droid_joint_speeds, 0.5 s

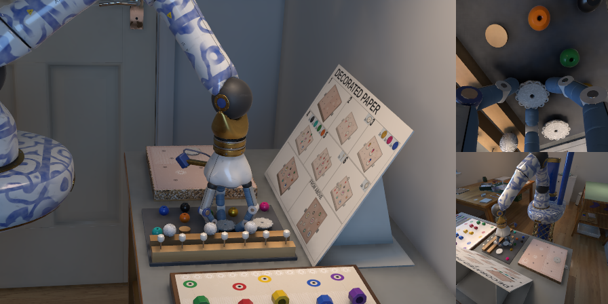R joints -15 48 -34 104 41 41 -75, 514 -86 806, 0 0 -100, 84 54 0, 39, tips 0 -27 147, 24 14 147, -24 14 147. Torso joints 522. Base. Camera 254 -1365 1474, 18 91 -37, 98 -18 5

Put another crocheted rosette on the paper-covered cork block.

[0.00, 0.00, 0.00, 0.00, 0.00, 0.00, 0.00, 0.85, 0.000, 0.005, -0.002, -0.006, -0.004, -0.001, 0.006, -0.005, -0.001, 0.000, 0.000, 0.000, 0.000]
